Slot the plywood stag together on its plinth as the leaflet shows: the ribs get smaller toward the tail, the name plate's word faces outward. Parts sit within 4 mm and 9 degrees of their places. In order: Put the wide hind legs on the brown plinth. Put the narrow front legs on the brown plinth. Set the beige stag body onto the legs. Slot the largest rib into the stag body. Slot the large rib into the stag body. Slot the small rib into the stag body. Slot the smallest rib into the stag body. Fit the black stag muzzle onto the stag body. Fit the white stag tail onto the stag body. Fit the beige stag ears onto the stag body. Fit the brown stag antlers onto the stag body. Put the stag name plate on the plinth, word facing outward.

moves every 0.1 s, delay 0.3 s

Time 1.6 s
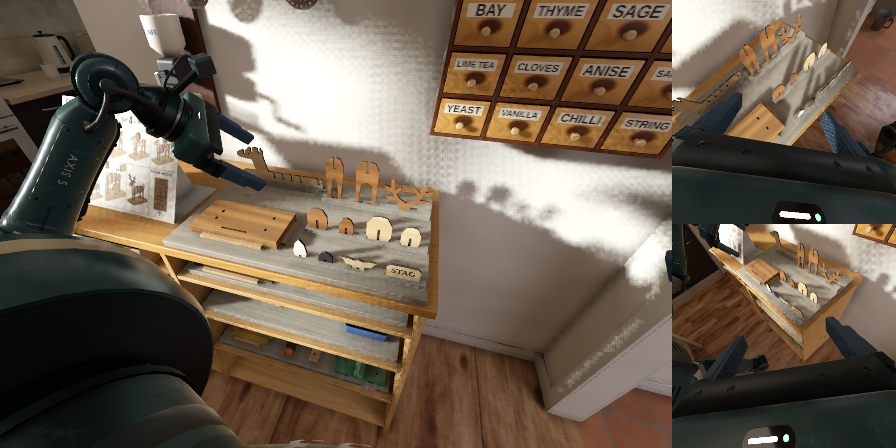C539 R567538295449556565577497563110e622563218 L464561369561567543532529410110e396578307 E535539

hold
R500497500 L500497500
R500490500e500491500 L500490500e500490500
R500482500e500482500 L500482500e500482500
R500476500e500476500 L500476500e500477501
R500476500e500476501 L500476500e500477501
R500478500e500478500 L500477500e500477500
R500484500e500482497 L500484500e500482497
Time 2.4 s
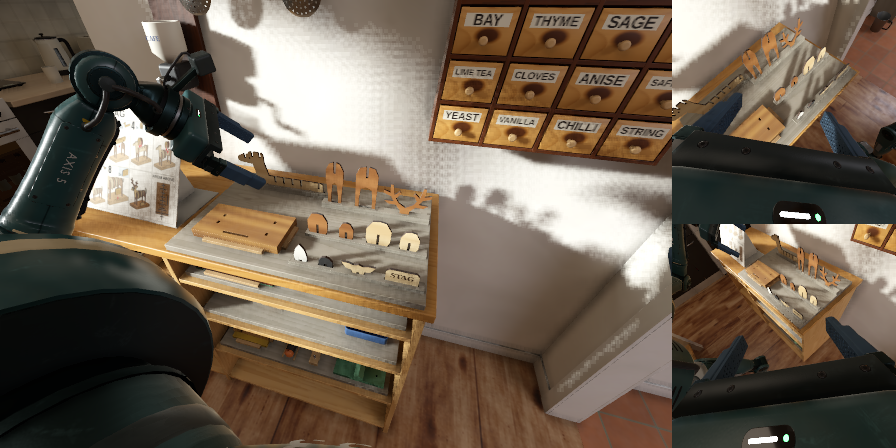C539 R567537295449556565577497564110e622564219 L464560369561567543532529410110e396579307 E535539

R500492500 L500493500
L500499500
hold
hold
hold
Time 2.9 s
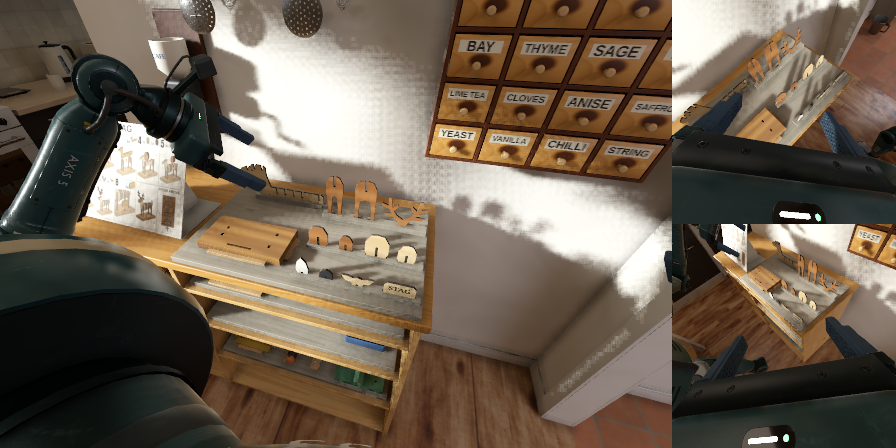C539 R567538295449556565577497563110e622563218 L464561369561567543532529410110e396578307 E535539

hold
R500500500 B502502506
B504507515
B508512527
B511517537
B514521547
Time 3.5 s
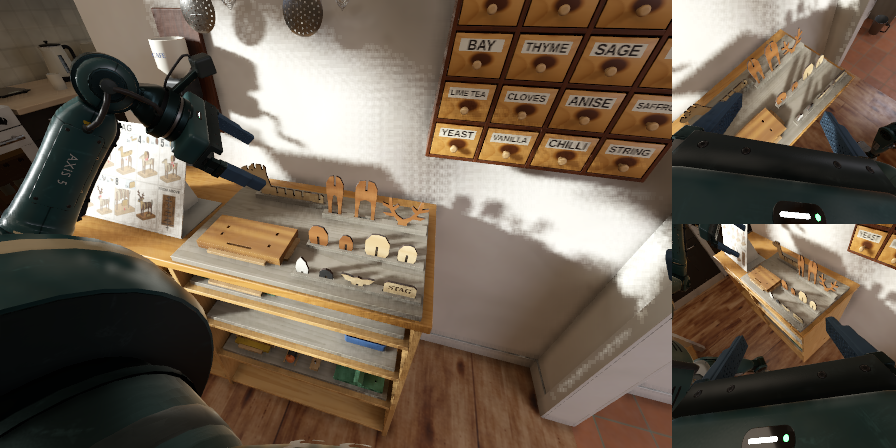C539 R567538295449556565577497563110e622563219 L464560369561567543532529410110e396578307 E535539

B516525556
B517529564
B519532571
B520535576
B521536579
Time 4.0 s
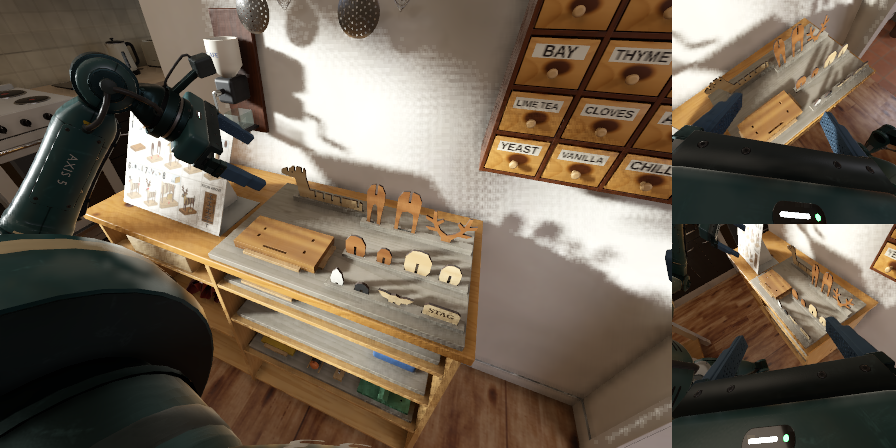C539 R567538295449556565577497564110e622563218 L464560369561567543532529410110e396578307 E535539

B522537581
B522537582
B521536581
B520535578
B520533573
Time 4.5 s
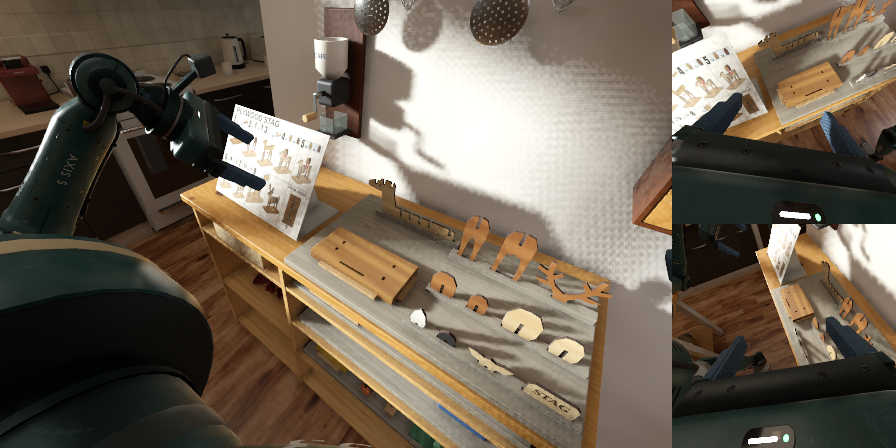C539 R567538295449556565577497564110e622563218 L464561369561567543532529410110e396578306 E535539

B519530567
B517527560
B514523552
B511519542
B509514532
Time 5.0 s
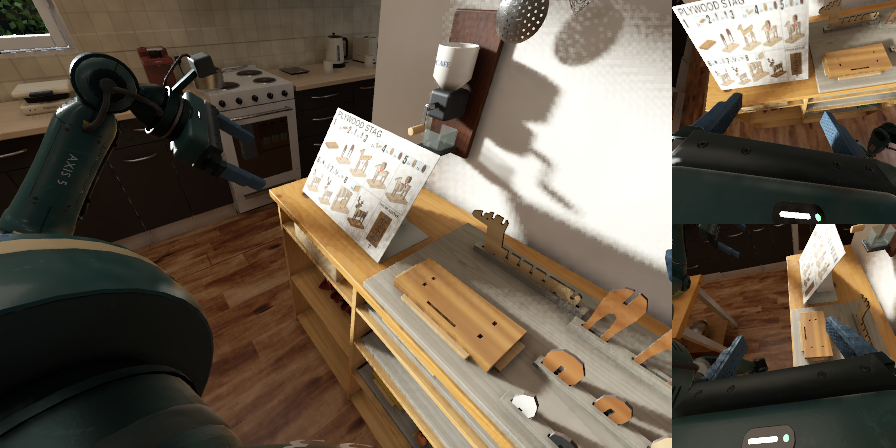C539 R567538295449556565577497564110e622563223 L464561369561567543532529410110e394578306 E535539

B506509521
B503504510
hold
hold
hold
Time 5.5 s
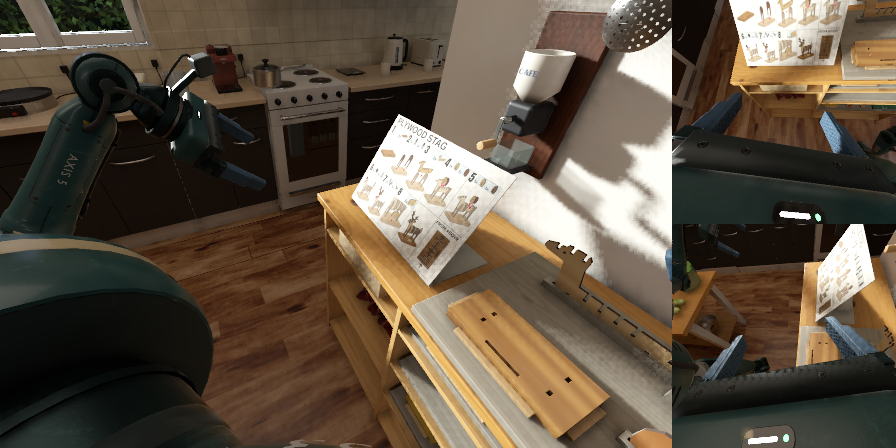C539 R567538295449557565577497564110e623563218 L464561369561567542532529410110e397578306 E535539

hold
hold
hold
hold
E489501
E465502
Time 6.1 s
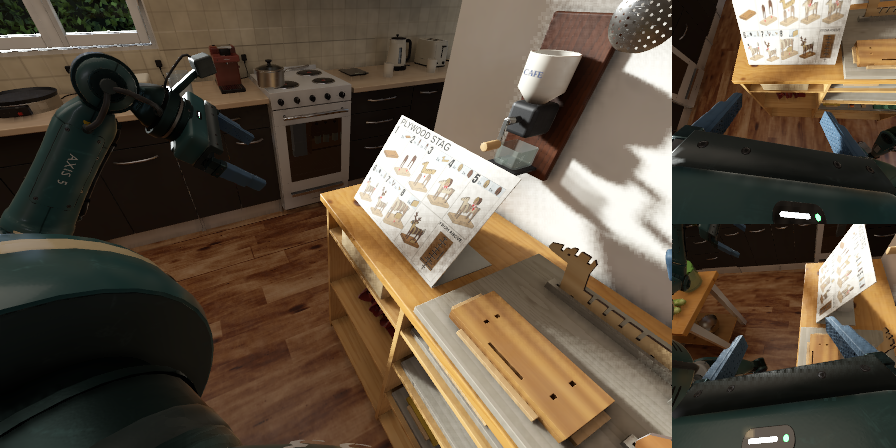C539 R567538295449556565577497563110e622563218 L464561369561567543532529410110e396578307 E535539

E433504
E400507
E373509
E353510
E344510
E346510
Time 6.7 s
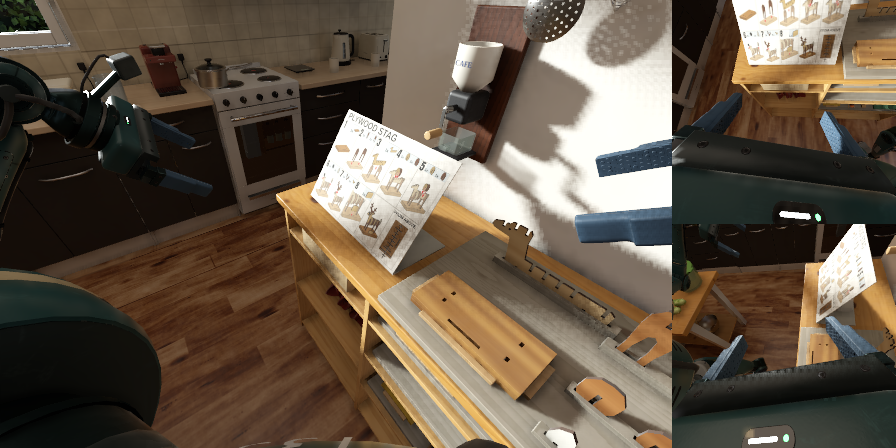C540 R551538309436556552561497579110e622563246 L435560358550567555551529419110e382578282 E523540

E359509
E383508
E414506
E450503
hold
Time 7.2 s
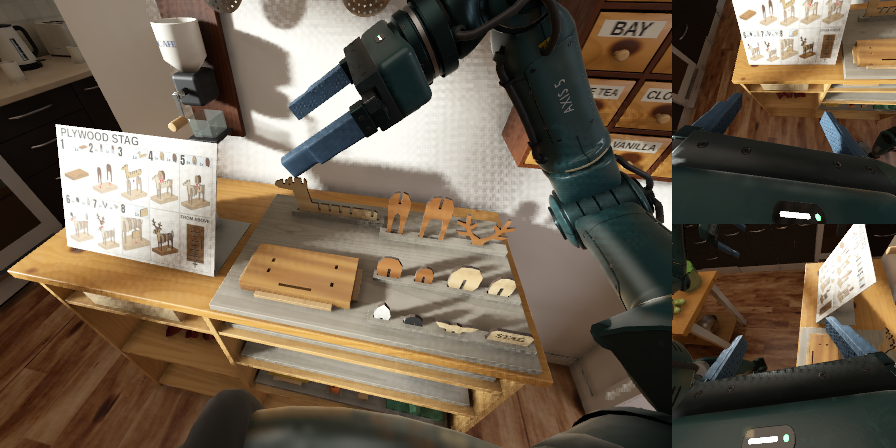C543 R481537323418556491487497599110e576562329 L364559275497567574593529479110e381577185 E478543

hold
hold
hold
hold
hold
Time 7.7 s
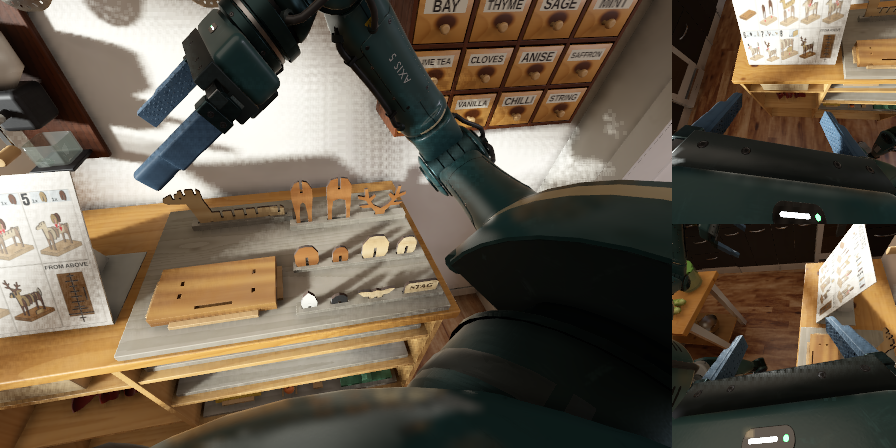C544 R455536314424556467459497591110e544562348 L357559234475567570596529507110e400577152 E460544

R503504505501501497460 L502500505504505497500
R506508511502503494460 L505501511508509494500
R510512519502504492460 L507502518510511493500
R514515525502504492460 L508503522509511493500
R518519532502504492460 L509504527509511493500
R521523538502504493460 L510505531509511493500
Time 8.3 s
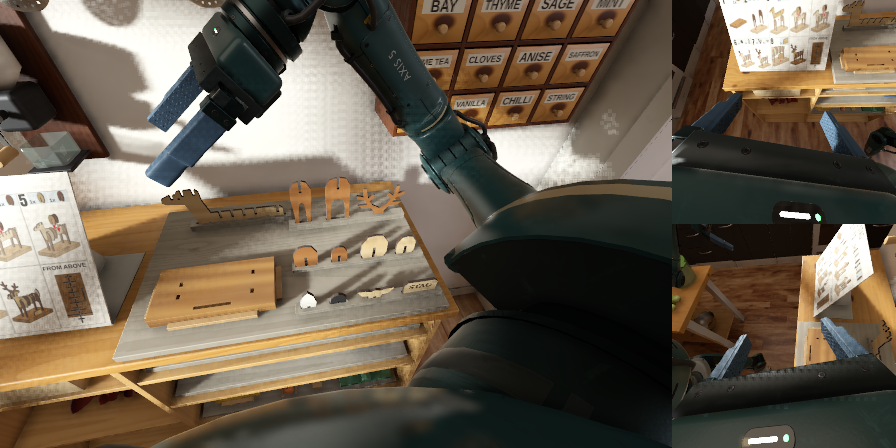C544 R456539317427561470461498592093e545561348 L358559237484563576597523501110e400578153 E460544

R523525541502503493460 L511506536510511493500
R524526542502503492460 L512507539510511493500
R523526543502504492468 L512507540510511493500
R523526543502504492500 L512506540510511493500
R524526543502504492500 L512506540510511493500
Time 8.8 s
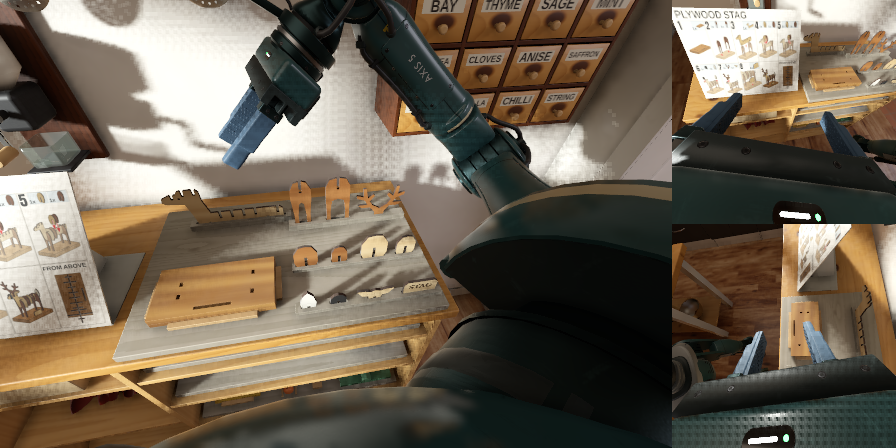C544 R467550335434571477466500594048e557562346 L364562253508549587598512484110e397579157 E460544

R524527543502504492500 L512507540510511493500
R524526543502504492500 L512507539510511493500
R524527542502503492500 L512507539510511493500
R524527542503504493500 L511506537509511493500
R523527542503504493500 L510505533509511493500
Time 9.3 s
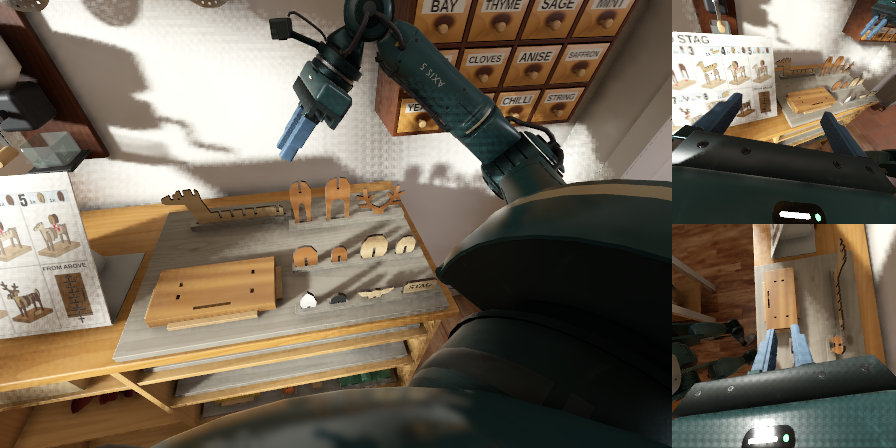C544 R480564358443581483473501596021e567562343 L370566274532531590594504465110e392582169 E460544

R523527541502504492500 L509503529510510493500
R521527539502504492500 L509503525510510493500
R519525534503504492500 L508502520509511493500
R517523529503504493500 L506501516509511493500
R512521521502503494500 L505500512510511493500
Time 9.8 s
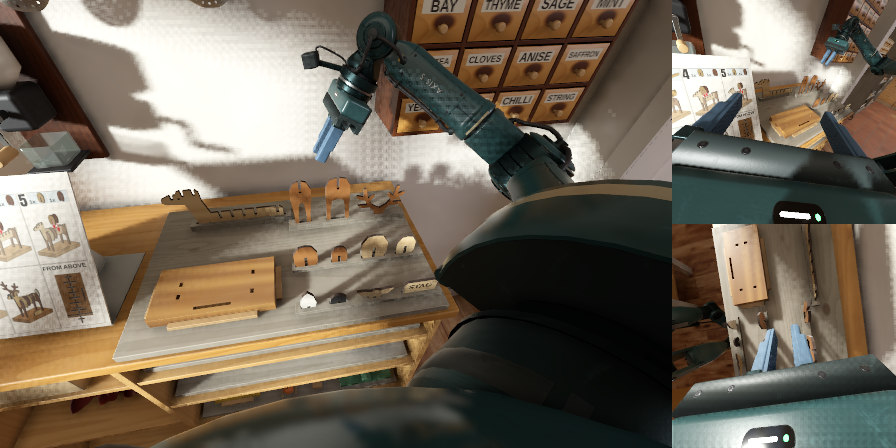C544 R492578379454588489480501598021e570561342 L375568292552510585585500448110e391591190 E460544

R508518515501502495500 L504500508509510494500
R504514508501501497500 L502499504505506496500
R502510502
R500506500
R500503500 L500500499500500500500
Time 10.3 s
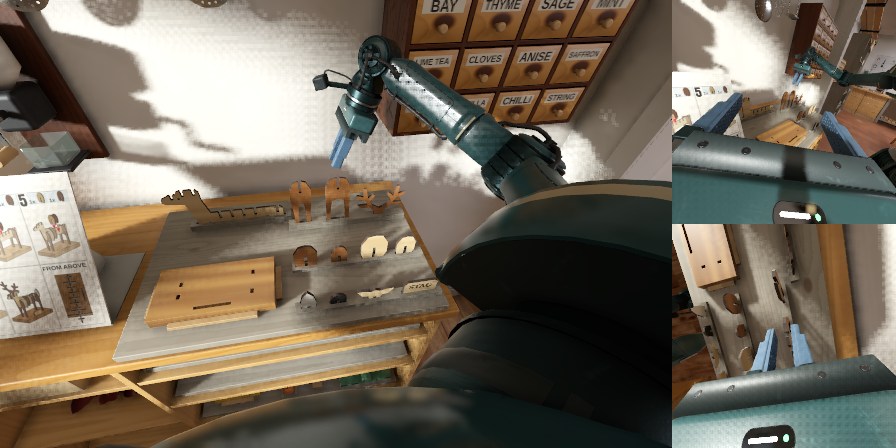C544 R499590391464593494485501599021e568562342 L378568298568490573573500432110e393593206 E460544

hold
hold
L500500500
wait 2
R498500498
R495500497500500499500
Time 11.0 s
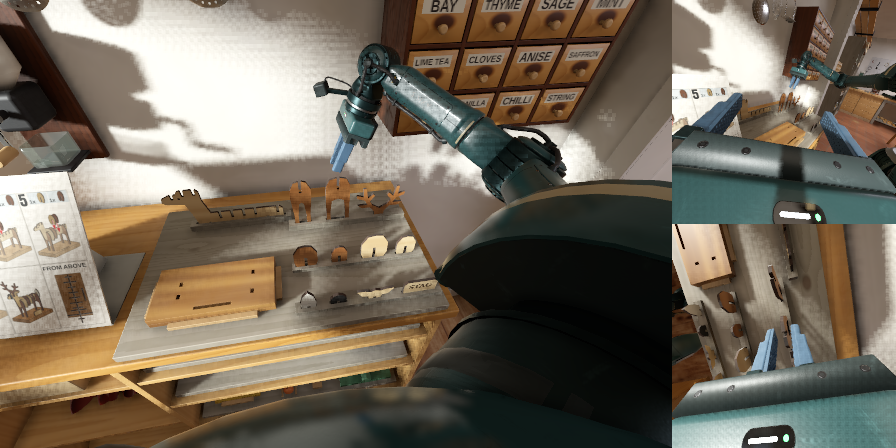C544 R500592392464593494485500599021e568563342 L379568298568489572573500431110e393593208 E460544

R495502497
R496506498
R498519499
R499530500
R500535500
R500534500
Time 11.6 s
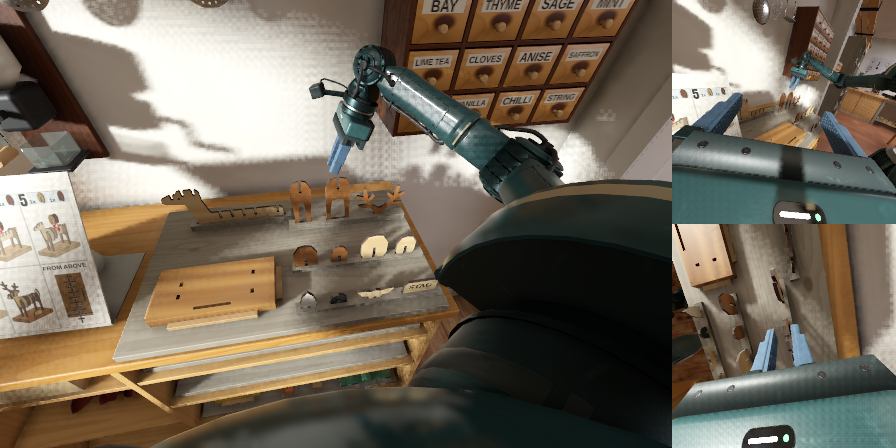C544 R498593391465594494485500599021e567563342 L379568298568489572573500431110e393593208 E460544

R500527500
R499519500
R499510500
R500505500
hold
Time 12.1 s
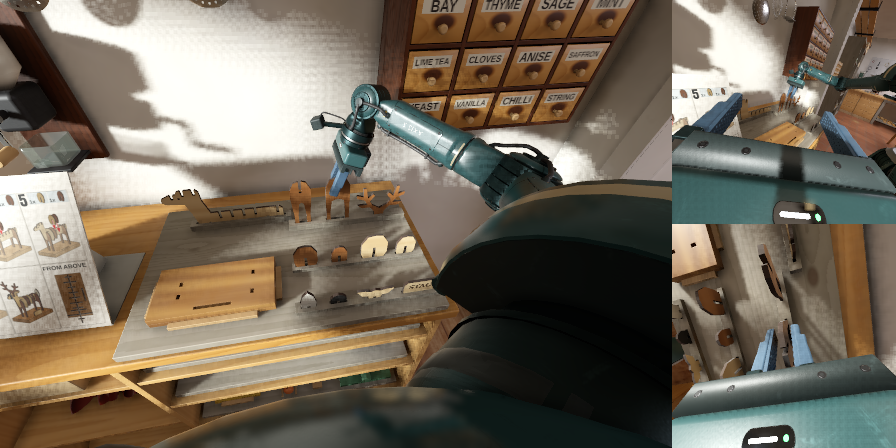C544 R498609391465594494485500599021e568568340 L379568298568490572573500431110e393593208 E460544

hold
R500500500500500500479
hold
hold
hold
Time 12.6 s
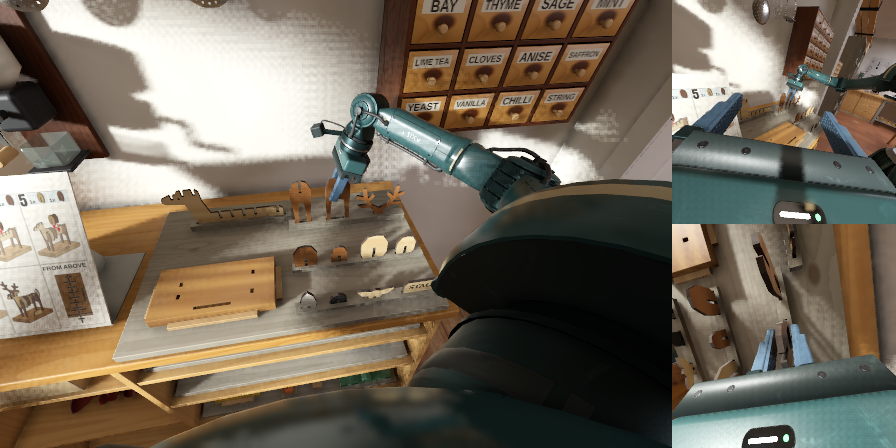C544 R498612391465594494485500599021e568569340 L379568298568490572573500431110e393593208 E460544

hold
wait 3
R500497500
R500494500
R500488500
R500483500500501500500
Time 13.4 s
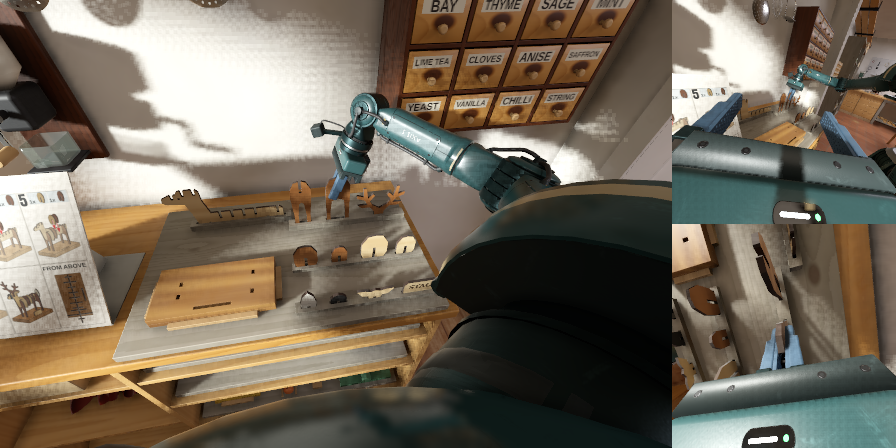C544 R498612391465594494485500599006e568569340 L379568298568490572573500431110e393593208 E460544

R499481498501507500500
R497482495501514499500
R495483490501518499500
R492483486501519500500
R489483480501519499500
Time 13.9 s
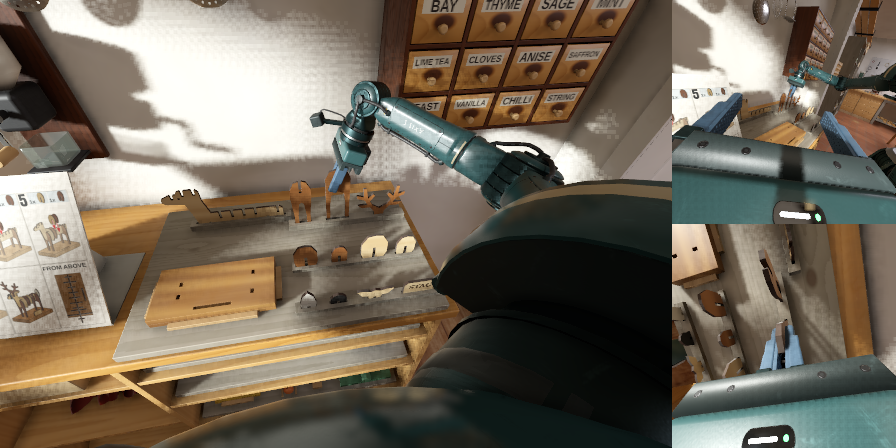C544 R497606390465594496489500599006e569567340 L379568298568490572573500431110e393593208 E460544

R486483476501518499500
R484485473501518499500
R482487472501518499500
R481489472501518499500
R479490472501519499500
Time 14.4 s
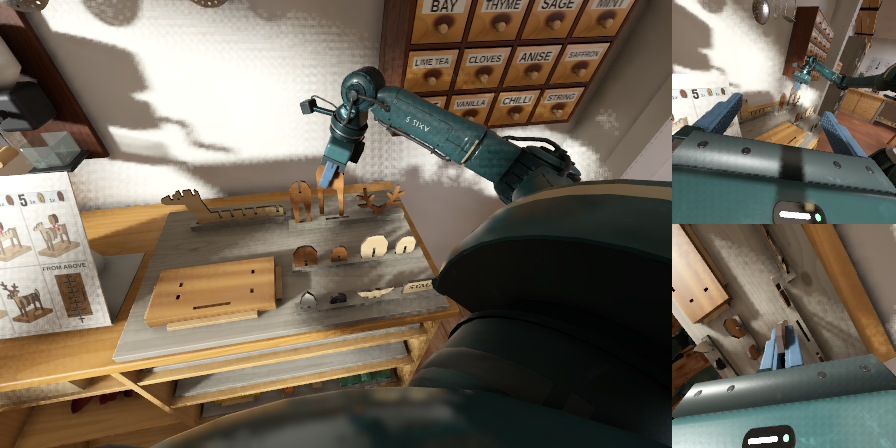C544 R492596382468594510522497598006e572565339 L379568298568489572573500431110e393593208 E460544

R479493472501519499500
R478494473501518499500e469512506
R477497473501518500500e466509506
R476499474501519500500e466500508
R475502475501519499500e466492509
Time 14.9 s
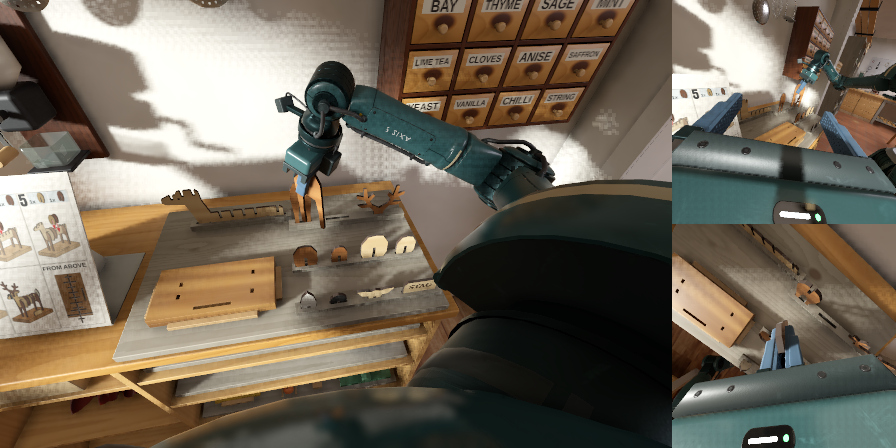C544 R482591367475594523553494585006e564567342 L379568298568489572573500431110e393593208 E460544

R474503476500518499500e464489508
R474506477500518499500e462489506
R474509479501518499500e463487505
R476511483501518499500e465486503
R478512486501519499500e468488501
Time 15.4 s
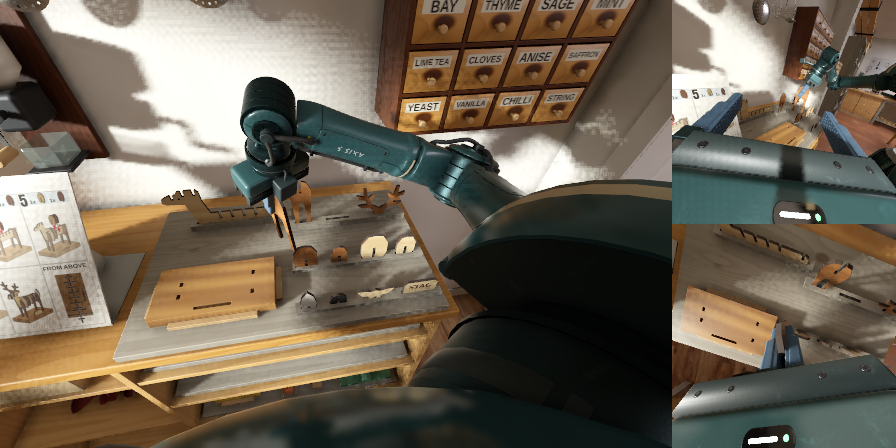C544 R469591354485594531578491562006e546567346 L379568298568489572573500431110e393593208 E460544

R482513489501519500500e469491498
R485513492501518500500e473492497
R489514495501515500500e479494497
R492515497501512499500e484493498
R496513498500507500500e491494499
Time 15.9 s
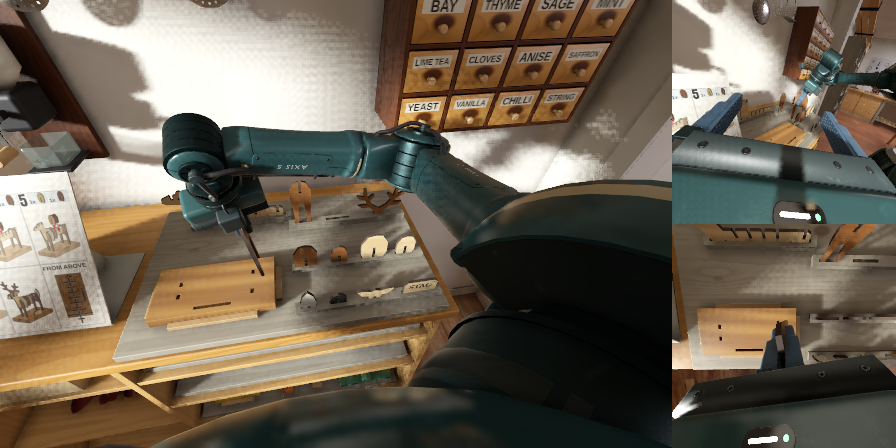C544 R457596345499593536594489533006e528560347 L379568298568490572573500431110e393593208 E460544

R499510500e497495500
R500506500e501495501
Re500494501
R500500500500500500500
hold
